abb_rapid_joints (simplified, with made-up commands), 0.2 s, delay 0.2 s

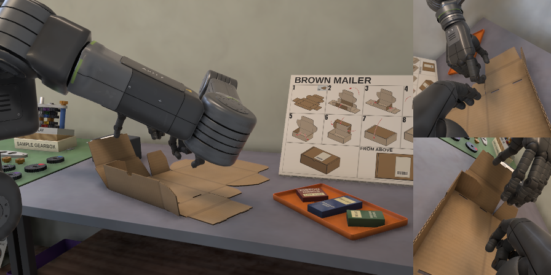R joints 52 39 -58 95 86 -64 -39, 458 -99 94, 1 5 -100, 16 98 6, 33, tips 16 12 112, 16 77 108, 6 44 74, -10 40 66, -21 39 60. L joints 75 44 -84 102 95 -49 -26, 446 70 146, 1 -8 -100, -23 97 -8, 96, tips 15 20 118, 21 -108 123, 4 -108 124, -12 -109 121, -28 -108 100. Torso joints 335. Base. Camera -356 -944 427, 71 67 -22, 68 -73 -4
T_ROB_R: MoveAbsJ [52.4,39.3,-58.3,94.6,85.8,-64.0,-39.4], v10, fine, tool0;
T_ROB_R: g_MoveTo 33.0;
T_ROB_R: Set_thumb [16.0,12.4,112.4];
T_ROB_R: Set_index [16.0,77.1,107.9];
T_ROB_R: Set_middle [6.2,43.7,74.5];
T_ROB_R: Set_ring [-9.6,40.0,66.4];
T_ROB_R: Set_little [-21.0,38.8,60.2];
T_ROB_L: MoveAbsJ [75.2,43.8,-84.1,101.8,95.3,-48.8,-25.9], v10, fine, tool0;
T_ROB_L: g_MoveTo 96.0;
T_ROB_L: Set_thumb [15.4,20.2,118.4];
T_ROB_L: Set_index [21.2,-108.1,122.7];
T_ROB_L: Set_middle [4.4,-108.4,124.4];
T_ROB_L: Set_ring [-12.0,-109.3,120.5];
T_ROB_L: Set_little [-28.4,-107.8,99.9];
Set_torso [334.8];
Set_base [0.0,0.0,0.0];

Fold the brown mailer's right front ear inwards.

T_ROB_R: MoveAbsJ [44.1,48.7,-55.6,110.2,73.7,-53.2,-15.0], v400, fine, tool0;
T_ROB_R: g_MoveTo 29.7;
T_ROB_R: Set_thumb [15.9,14.4,107.9];
T_ROB_R: Set_index [16.0,76.9,106.9];
T_ROB_R: Set_middle [6.2,42.7,74.5];
T_ROB_R: Set_ring [-9.6,40.0,65.4];
T_ROB_R: Set_little [-20.8,38.8,60.1];
T_ROB_L: MoveAbsJ [73.4,43.5,-88.7,108.4,68.8,-45.0,9.2], v150, fine, tool0;
T_ROB_L: Set_thumb [15.3,17.5,119.8];
T_ROB_L: Set_index [21.1,-106.2,123.5];
T_ROB_L: Set_middle [4.4,-105.1,125.6];
T_ROB_L: Set_ring [-12.0,-106.9,122.0];
T_ROB_L: Set_little [-27.7,-105.3,101.1];
